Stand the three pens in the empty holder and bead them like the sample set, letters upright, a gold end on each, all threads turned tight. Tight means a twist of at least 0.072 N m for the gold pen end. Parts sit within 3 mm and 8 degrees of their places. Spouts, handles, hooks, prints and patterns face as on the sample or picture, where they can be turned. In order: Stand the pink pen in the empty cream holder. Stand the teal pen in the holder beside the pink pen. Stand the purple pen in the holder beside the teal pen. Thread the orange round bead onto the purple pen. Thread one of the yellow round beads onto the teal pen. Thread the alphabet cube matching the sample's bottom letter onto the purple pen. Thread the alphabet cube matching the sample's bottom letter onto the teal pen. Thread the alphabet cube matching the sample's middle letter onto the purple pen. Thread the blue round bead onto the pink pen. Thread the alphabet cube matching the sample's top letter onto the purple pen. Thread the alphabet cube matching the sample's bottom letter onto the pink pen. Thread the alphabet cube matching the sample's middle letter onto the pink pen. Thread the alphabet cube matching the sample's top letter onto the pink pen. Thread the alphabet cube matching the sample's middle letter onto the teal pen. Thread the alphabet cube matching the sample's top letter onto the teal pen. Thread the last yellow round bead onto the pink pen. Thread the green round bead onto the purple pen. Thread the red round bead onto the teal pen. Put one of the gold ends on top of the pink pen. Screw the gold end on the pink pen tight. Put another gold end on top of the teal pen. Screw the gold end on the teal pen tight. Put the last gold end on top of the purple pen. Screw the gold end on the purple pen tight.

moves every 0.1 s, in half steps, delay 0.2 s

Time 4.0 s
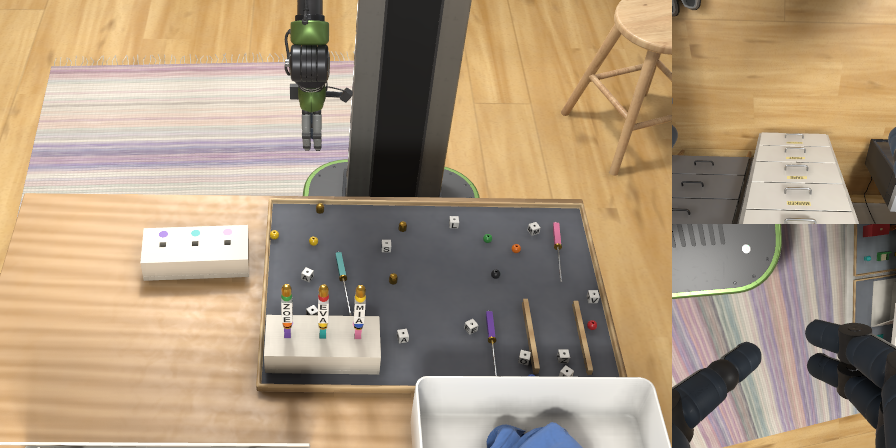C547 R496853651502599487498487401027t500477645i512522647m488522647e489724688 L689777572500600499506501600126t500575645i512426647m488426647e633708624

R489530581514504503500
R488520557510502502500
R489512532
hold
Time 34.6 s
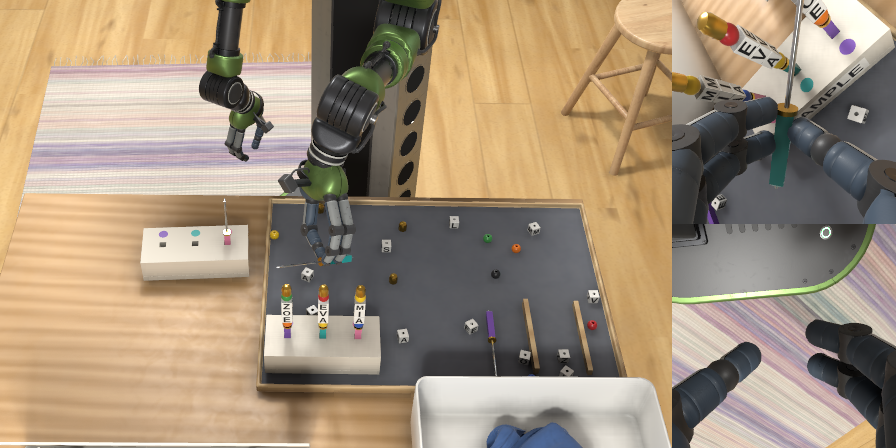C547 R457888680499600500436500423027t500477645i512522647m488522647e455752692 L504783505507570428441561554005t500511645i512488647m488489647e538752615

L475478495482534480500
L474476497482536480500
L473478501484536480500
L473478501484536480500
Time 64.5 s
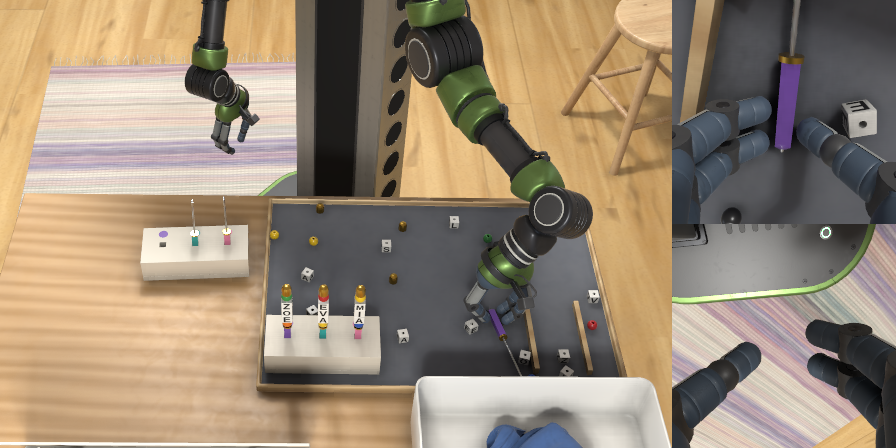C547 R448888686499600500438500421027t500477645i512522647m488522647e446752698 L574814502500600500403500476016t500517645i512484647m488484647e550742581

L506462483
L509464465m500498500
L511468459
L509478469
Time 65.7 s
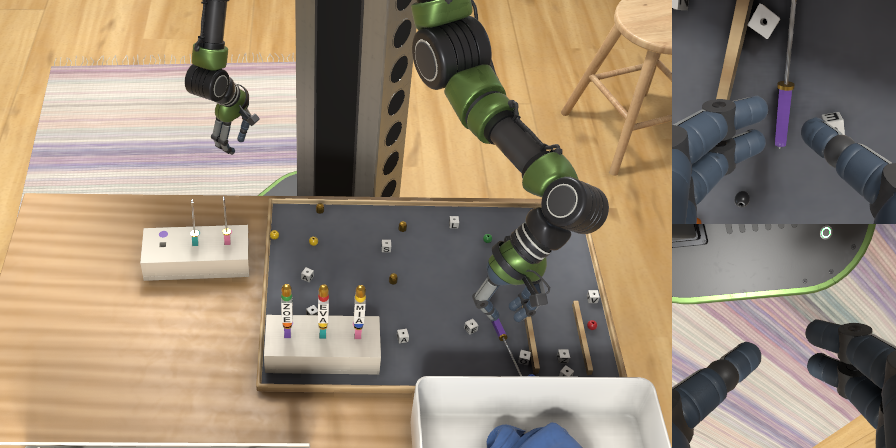C547 R448888686499600500438500421027t500477645i512522647m488522647e446752698 L576803495500600500403500476021t500519645i512482647m488481647e553738575

L500550502
L500542502
L500532502
L500518502
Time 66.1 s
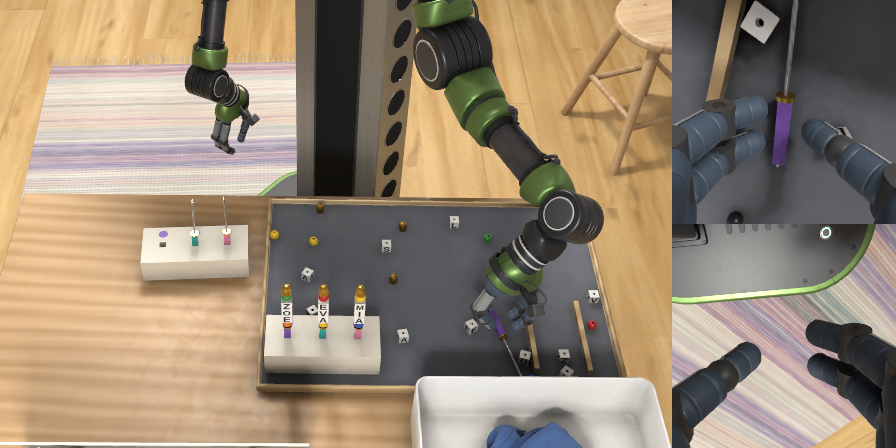C547 R448888686499600500438500421027t500477645i512522647m488522647e446752698 L576810495500600500403500475021t500519645i512482647m488481647e553737574

hold
hold
Lt500496500i500504500m500504500
Li500505500m500505500
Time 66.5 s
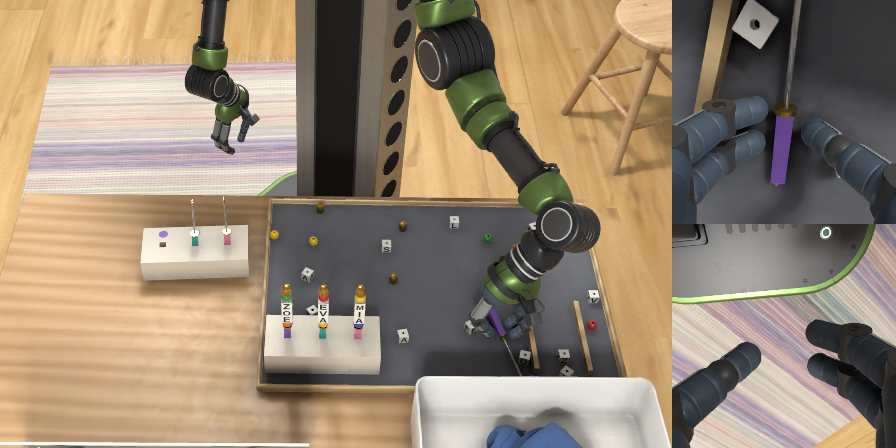C547 R448888686499600500438500421027t500477645i512522647m488522647e446752698 L576814495500600500403500475021t500519645i512482647m488482647e554737573

Lt500496500i500505500m500505500
Lt500496500i500505500m500505500
Lt500496500i500505500m500505500
Lt500496500i500505500m500505500
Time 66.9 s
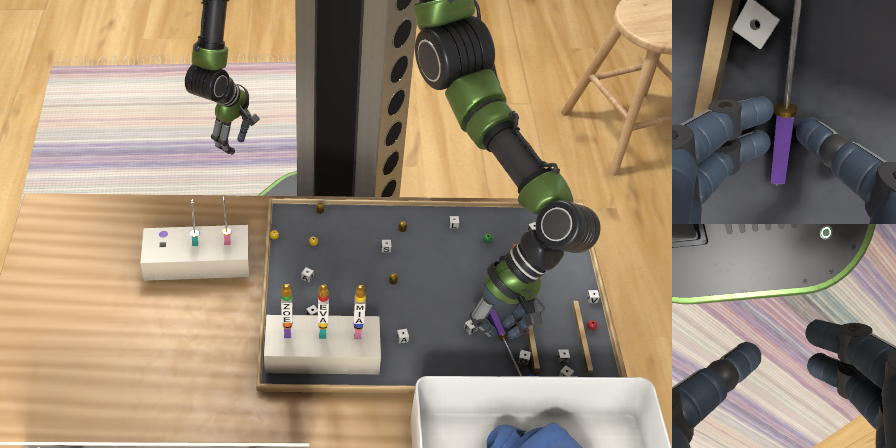C547 R448888686499600500438500421027t500477645i512522647m488522647e446752698 L576814495501600500403500475014t500516645i512486647m488485647e554737573

Lt500501500i500501500m500506500
Lt500497499i500503499m500503499
Lt500492496i500507497m500505497
Lt500486494i500510496m500507496
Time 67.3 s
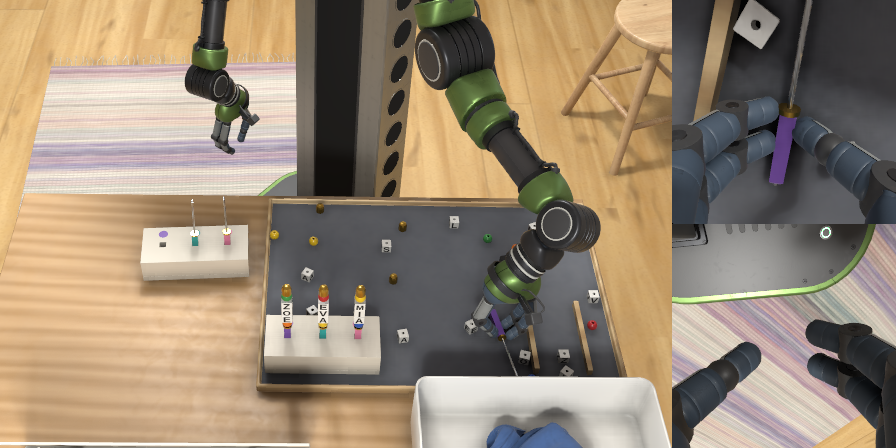C547 R448888686499600500438500421027t500477645i512522647m488522647e446752698 L576814495501600500403501475008t500514646i512488647m488489647e554737573

Lm500508496
Li500510496m500509496
hold
hold
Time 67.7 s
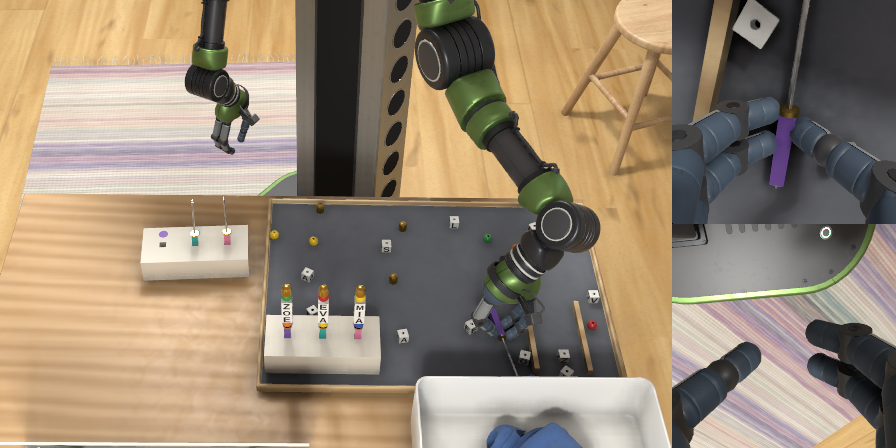C547 R448888686499600500438500421027t500477645i512522647m488522647e446752698 L576814495501600500403501475006t500512644i512489647m488489646e554737573

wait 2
L500484502
L500468502500502500500
L502462500497510493500
L506470501497518487500
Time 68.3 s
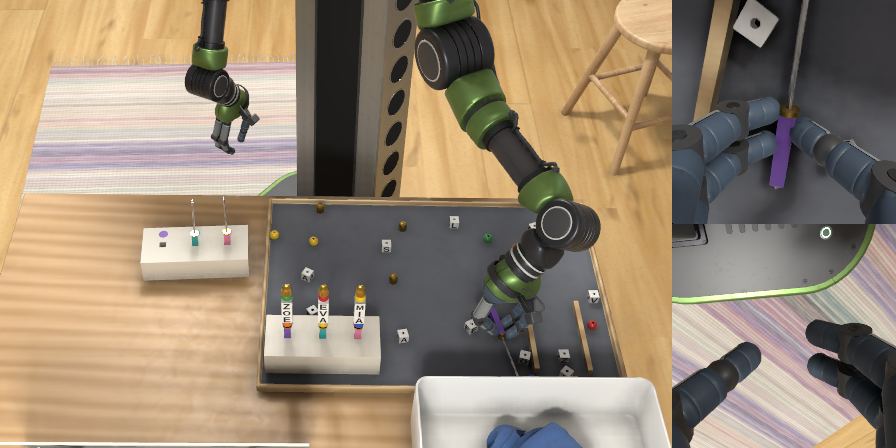C547 R448888686499600500438500421027t500477645i512522647m488522647e446752698 L576813495501600500403500475006t500512644i512489647m488490646e554737573

L509480498493528482500
L509488496494534478500
L509490494495536476500
L508490493495538476500
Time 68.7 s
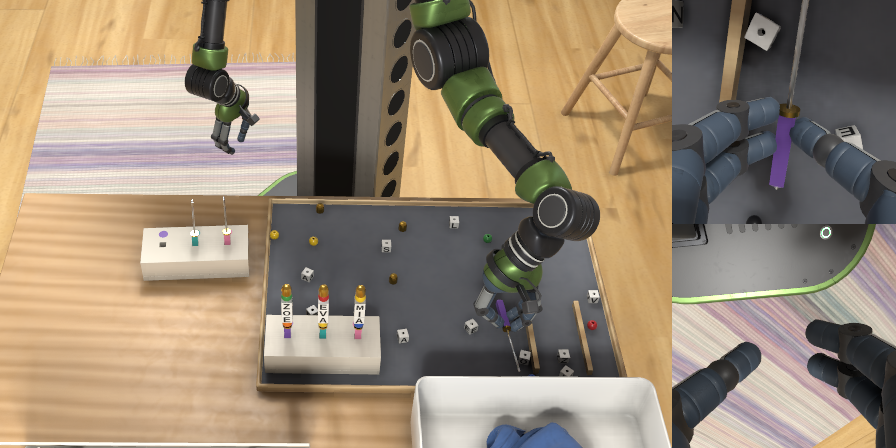C547 R448888686499600500438500421027t500477645i512522647m488522647e446752698 L577808494508600496401508487006t500512644i512489647m488490646e552738575

L507488495495538476500
L505486495497538477500
L505486495499538477500
L506484493498538479500
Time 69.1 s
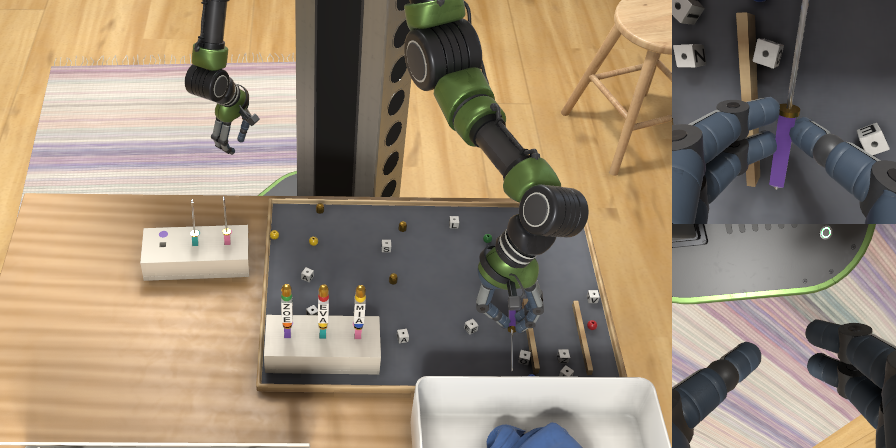C547 R448888686499600500438500421027t500477645i512522647m488522647e446752698 L579806492521597489403522510006t500512644i512489647m488490646e549739575

L504484493498538479500
L504482493498538479500
L502482490499538477500
L500482490499540477500
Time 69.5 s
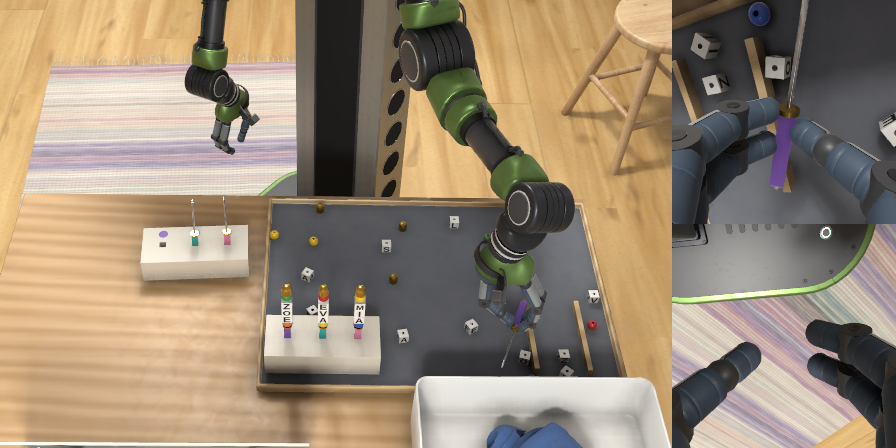C547 R448888686499600500438500421027t500477645i512522647m488522647e446752698 L580803491531593482412535532006t500512644i512489647m488490646e547740575

L499484487499538477500
L497484487498538479500
L497484485499538477500
L497484485501538478500t500490496i500511495
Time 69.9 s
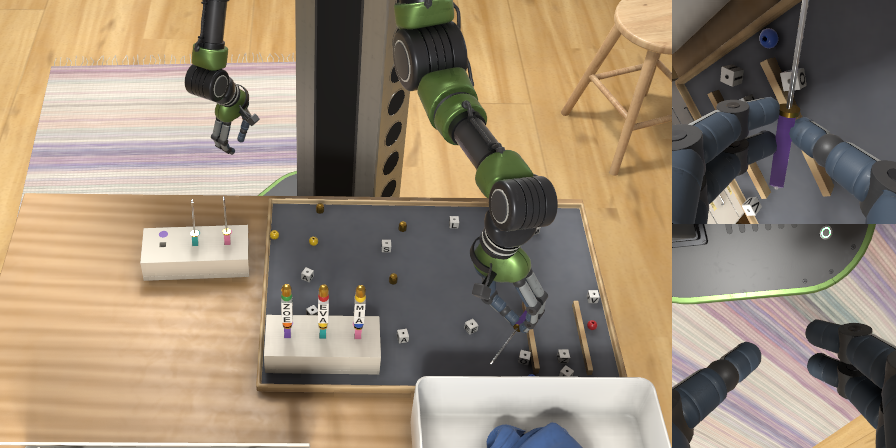C547 R448888686499600500438500421027t500477645i512522647m488522647e446752698 L580799488538588472429547552006t500512644i512489647m488490646e544741576

L493484484501540478500
L493484482500540480500
L492486482501538478500
L492486482501538478500
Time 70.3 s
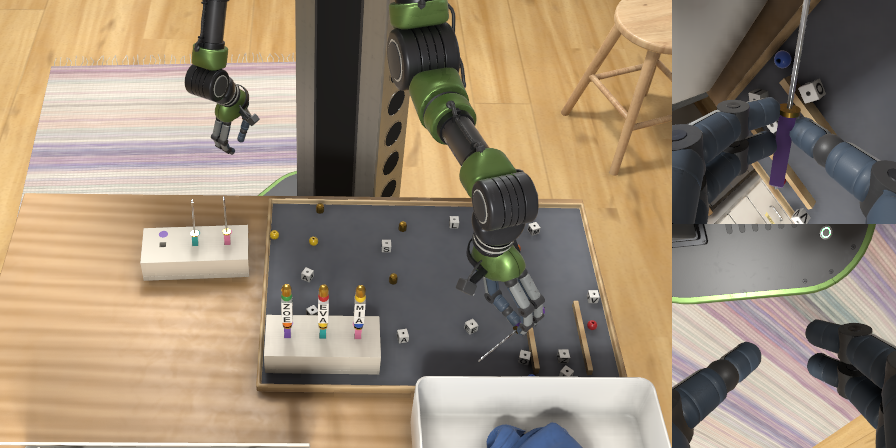C547 R448888686499600500438500421027t500477645i512522647m488522647e446752698 L579796485541583462451555567006t500512644i512489646m488490646e542741577

L490488481501538478500
L488488481501538478500
L488488481503538478500
L488490481503538478500
